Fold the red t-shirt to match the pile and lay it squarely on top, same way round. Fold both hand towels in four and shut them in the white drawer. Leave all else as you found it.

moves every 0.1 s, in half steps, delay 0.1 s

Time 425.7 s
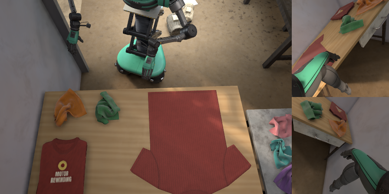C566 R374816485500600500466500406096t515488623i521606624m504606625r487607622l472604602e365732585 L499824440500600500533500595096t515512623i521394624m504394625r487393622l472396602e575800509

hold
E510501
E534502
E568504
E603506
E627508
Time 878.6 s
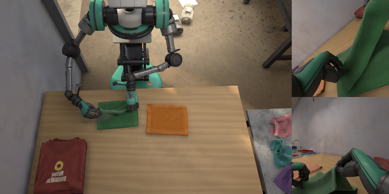C566 R425812357584551485520444420000t516540625i523553626m504551626r487547622l473549609e370796464 L473836374503596472490528596003t516458622i521440625m504441625r487445622l472443610e546802451

R500494484512510492500 L504494486478500498500t500493498
R502494484516514490500 L504496484478498498500
R502492484516514490500 L504496482480498498500m500503499r500501500
R500494484516512490500 L504498482482500500500i499508498
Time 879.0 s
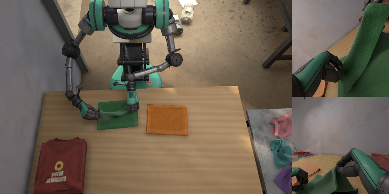C566 R425811353586547482509452413000t516540625i523553626m504551626r487547622l473549609e370795464 L474834369505590457490543590002t516458622i521440625m504441625r487446622l472443610e546802451

R502496484514512490500 L504496480484500500500m500504499l500501500
R502494484514512492500 L504498482484500498500
R502494486510510494500 L502498486488500498500t500493497i500509497r500501500
R500496490508506496500 L502498490490500500500t500492497l500501500
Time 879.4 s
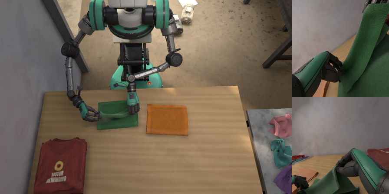C566 R426810350587545480501459409000t516540625i523553626m504551626r487547622l473549609e369794463 L475834366506586450491551586002t516458622i521440626m504441625r487446622l472444610e546803452

L502498494m501504498
hold
hold
hold
R500500500500500498500
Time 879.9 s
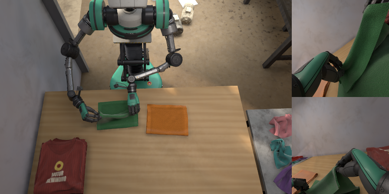C566 R426810349587544480499460408000t516540625i523553626m504551626r487547622l473549609e369794462 L475834365505585448490553584002t516458622i521440626m504441625r487447622l472445610e546803452

hold
hold
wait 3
R500498500 L500498498
R498496498 L500494494502500500500
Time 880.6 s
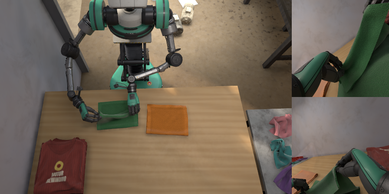C566 R426810349588544480499461408000t516540625i523553626m504551626r487547622l473549609e370794462 L475834365505585448490553584002t516458622i521440626m504441625r487447622l472445610e546803452

R496494494 L500486490e500486490
R496492490 L500478484506502500500
R494488488 L502474478508502500500
R492488488 L503470474508502500500t500492497
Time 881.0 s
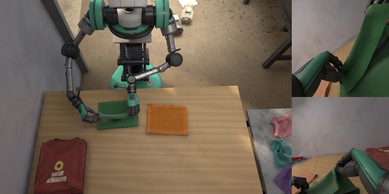C566 R424808347588544480499461408000t516540625i523553626m504551626r487547622l473549609e371793461 L475830362505587451491549587002t516458622i521440626m504441625r487447622l472445610e546800449

R492488486 L501470474508502500500
R494488486 L501468474508502500500
R492488486 L501470474508500500500
R492488484 L501470474508500500500m500504499
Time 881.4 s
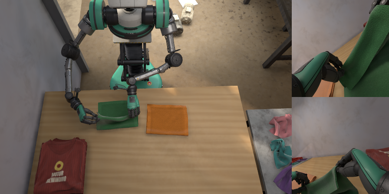C566 R423806344588544480499461408000t516540625i523553626m504551626r487547622l473549609e372792458 L475824356504590456491544589002t516458622i521441626m504442625r487447622l472445610e544796446

R492488484 L503470472510500500500
R494488484 L503470472510502500500
R494488486 L503470472510502502500
R494490486 L503472472508502502500
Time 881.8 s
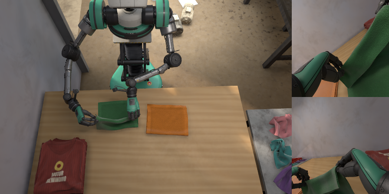C566 R422804342588544480499461408000t516540625i523553626m504551626r487547622l473549609e373790455 L476819352504592462492538592002t516459623i521441625m504442625r487447622l472445610e542792443

R494488484 L503472472506500502500
R494490482 L501472472506500500500
R494490482 L501474470506500500500
R496490484 L501474470506500500500
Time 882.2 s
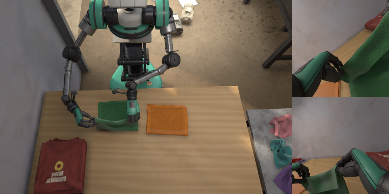C566 R421803338588543480499461408000t516540625i523553626m504551626r487547622l473549609e376789452 L476814346503594466492534594002t516459623i521441625m504442625r487447622l472445610e538788440

R496490484 L501474470508500500500
R494490484 L503472470508500500500
R494492484 L503476472510500502500e480466484
R496498494494498506500 L502486484510500502500
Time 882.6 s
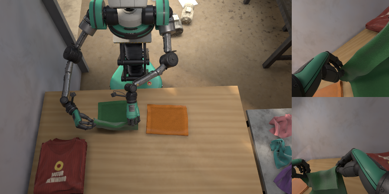C566 R420801335588543480499461408000t516540625i523553626m504551626r487547622l473549609e379787449 L476809340503596472492528596002t516459623i521441625m504442625r487447622l472445610e534783437

R498506506486494514500 L500496496510500500500
R498514518482492516500 L500508510508500500500
R499520524484492514500 L500512516508500500500
R499524528486492514500 L502516518506500500500
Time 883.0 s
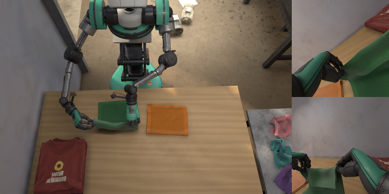C566 R419804337585549480507452413000t516541625i523553626m504551626r487547622l473549609e378788450 L476810341502598478491522597002t516459623i521441625m504442625r487447622l472445610e533781436

R499524528488492512500e484510520 L502514518506500500500
R499524528488492512500 L502516518506500500500
R501526528488492510500 L500516518506500500500
R499524528488494512500 L500516518506500500500
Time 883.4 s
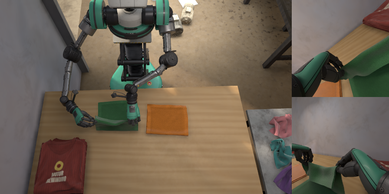C566 R419809343581555480516446418000t516541625i523553626m504551626r487547622l473549609e376791454 L477813345502598482491518598002t516459623i521441625m504442625r487447622l472445610e534783437

R501524528488494512500 L500516518506500502500
R499526528486492514500 L500516518506500502500
R499526530484490514500 L500516518506500500500
R499524530484490514500 L500518520506500500500
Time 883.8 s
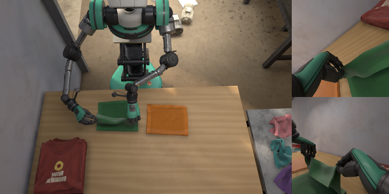C566 R419814348577560478525440424000t516541625i523553626m504551626r487547622l473549609e374794458 L476817348501599486491514599002t516459623i521441625m504443625r487447622l472445610e535785438

R501524530484490514500 L500518520506500500500
R501522530484490514500 L500518520508500500500
R501522530484492516500 L500516520508500500500
R501524528484492516500 L500518520508500500500
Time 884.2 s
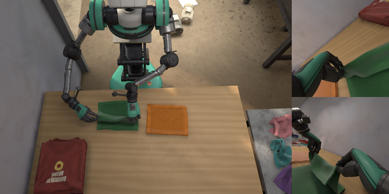C566 R419820355571566475538434435000t516541625i523553626m504551626r487547622l473549609e372796462 L476821353501600492491509599002t516459623i521442625m504443625r487447622l472445610e536787439

R501526528482490518500 L500518518506500500500
R501524524482488518500 L500518514506500500500
R502520516480488518500 L500520510506500502500
R500522506480490518500 L500524504506500502500
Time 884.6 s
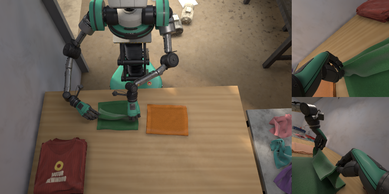C566 R419824359566570472549432445000t515541625i523553626m504551626r487547622l473549609e371798465 L476824355501600495491505599002t516459623i521442625m504443625r487447622l472445610e537789440

R502526498482490518500 L500528496
R500526492482490518500 L500528490
R500524486482488518500e517492476 L500528486
R500524482486492514500 L500526482
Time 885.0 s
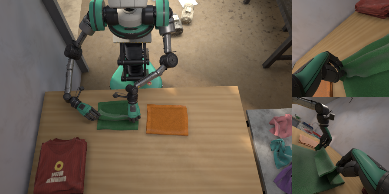C566 R419829357560574468561432458000t515541625i523553626m504551626r487547622l473549609e374798462 L476830354500600497491503600002t516460623i521442625m504443625r487447622l472445610e535790440

R500520478 L500526480
R502518482 L500520480
R500508484 L502514484
R500504492 L500506492
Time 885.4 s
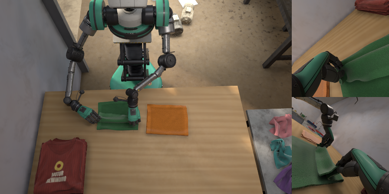C566 R419833354558574467563433461000t515541625i523553626m504551626r487547622l473549609e378797457 L476834350500600497491503600002t516460623i521442625m504443625r487447622l472445610e532790440

R500500496 L500502498
hold
hold
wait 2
R500500500498500500500
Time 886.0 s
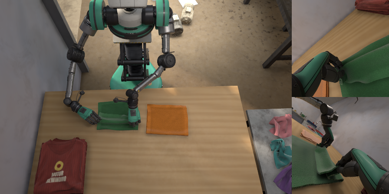C566 R419833353558574467563433461000t515541625i523553626m504551626r487547622l473549609e379797456 L476835350500600497491503600002t516460623i521442625m504443625r487447622l472445610e532790440

R498500500
hold
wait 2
R500498498 L500496496498502500500
R502496498500502500500 L500492492
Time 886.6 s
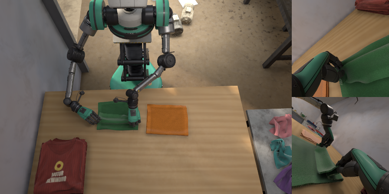C566 R419833353558574466563433462000t515541625i523553626m504551626r487547622l473549609e379797456 L476835350500600497491503600002t516460623i521442625m504443625r487447622l472445610e532790440

R504494496500504502500 L500488486496504500500
R504494496500506502500 L500488480494506500500
R506494496500508500500 L502490478492508500500
R506496496500508500500 L503492476492506500500
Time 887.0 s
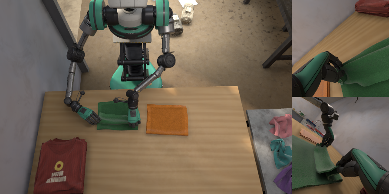C566 R419832352556575464563433460000t515541625i523553626m504551626r487547622l473549609e378798457 L476833347500600494494507600002t516459623i521442625m504443625r487447622l472445610e531788439

R506496494500506500500 L501494476492506500500e498488494
R504496494500506500500 L501496476492506500500
R506496494500506500500 L501500476492508500500
R506498494500506500500 L501504476492508500500
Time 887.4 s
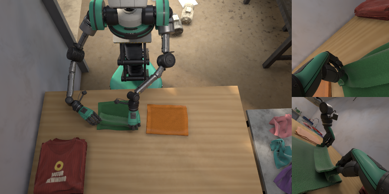C566 R420832351555575462561433457000t515541625i523553626m504551626r487547622l473549609e378798458 L477832341500599488499512599002t517459623i521442625m504443625r487447622l472445610e530786438

R506498494500506500500 L499502476492506500500
R504498494500506500500 L499504476492506500500
R504498496 L501504476492506500500
R504500496500504500500 L503506476492506500500
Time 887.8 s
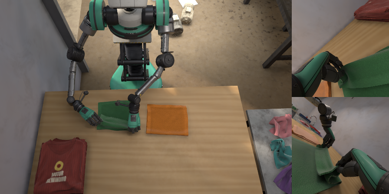C566 R421832349553575460559433454000t515541625i523553626m504551626r487547622l473549609e378799459 L477833336500599483504517599002t517459623i521442625m504443625r487447622l472445610e528786438

R506500496500504500500 L500504480492504502500
L498504486
R502498498 L500502494498502500500
L500500498
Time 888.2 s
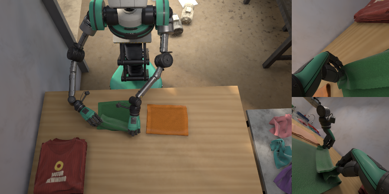C566 R422832349552575459558434453000t515541625i523553626m504551626r487547622l473549609e378799459 L476834333499598479506521598002t517459623i521441625m504443625r487447622l472445610e526785437

hold
hold
hold
R498500504 L500500506502498500500
R496500508498498500500 L500500510504498500500
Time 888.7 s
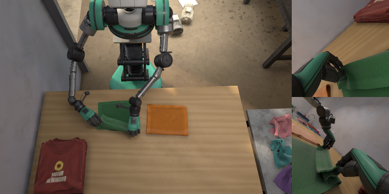C566 R422832349552575459558434453000t515541625i523553626m504551626r487547622l473549609e378799459 L477834333499598480507520598002t517459623i521441625m504443625r487447622l472445610e526785438

R494500512498494500500 L500500518508496500500
R494500514500492500500 L501498524512496500500
R494502516500492500500 L501498528514494500500
R494502516500492500500 L499498526512494500500
